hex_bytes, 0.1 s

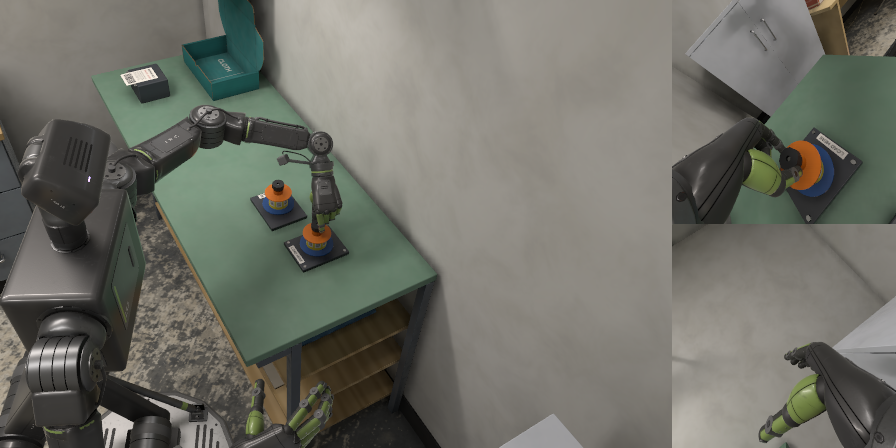R -23 893 484, 27 -3 96, 88 -40 -26, 96, tips 15 -12 123, 21 106 124, 4 106 125, -13 107 122, -28 104 102. L 24 1196 1150, 1 100 1, -22 0 98, 13, tips 25 -29 124, 14 -69 125, 7 -45 62, -10 -43 56, -22 -42 51. Base. Camera 1301, 4 72 69, 100 -6 0

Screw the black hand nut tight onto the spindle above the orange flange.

800800800800800800000800800800800800800800800800800800800800800800800800800800800800FEC83F8CD8817DA73987A800800800800800800800800800800800800
